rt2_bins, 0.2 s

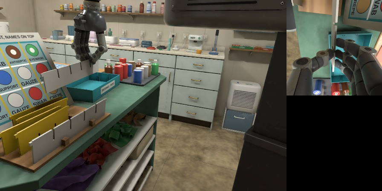R 565 79 979, 7 2 -100, 90 44 7, 0, tips 0 -12 174, 30 9 177, 0 9 177, -30 9 177. Base. Camera -130 513 1109, 64 -69 -33, -72 -69 5

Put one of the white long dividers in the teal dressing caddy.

0 159 106 130 126 128 129 255 128 128 128 128 128 128 128 128 128 128 128 128 128 128 128
